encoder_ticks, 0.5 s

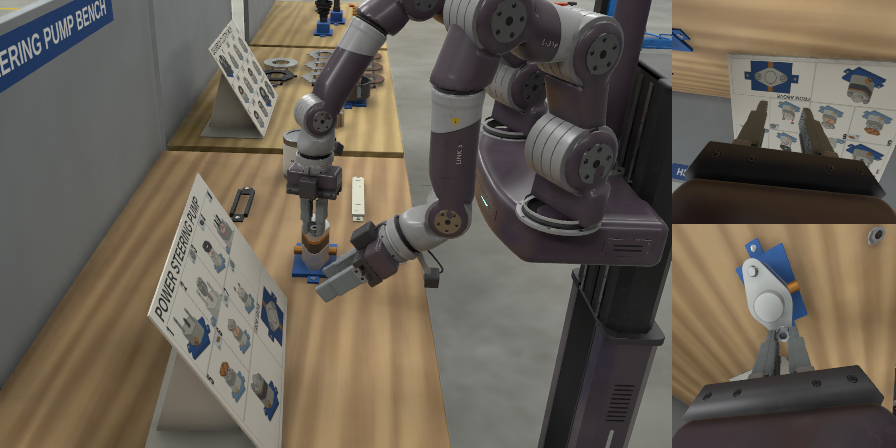R joints -24 35 26 85 0 34 -53, 452 -16 107, 0 0 -100, -97 24 0, 17. L joints 25 9 51 123 -34 -51 -1, 413 247 149, 75 -13 -65, 17 99 0, 45. Torso joints 869. Base. Camera 394 1160 729, 1 -89 -46, -100 -3 2
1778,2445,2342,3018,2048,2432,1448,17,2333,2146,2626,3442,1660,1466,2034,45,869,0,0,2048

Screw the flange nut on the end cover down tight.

1785,2448,2342,3011,2048,2432,1956,32,2333,2146,2625,3441,1661,1467,2034,45,869,0,0,2048
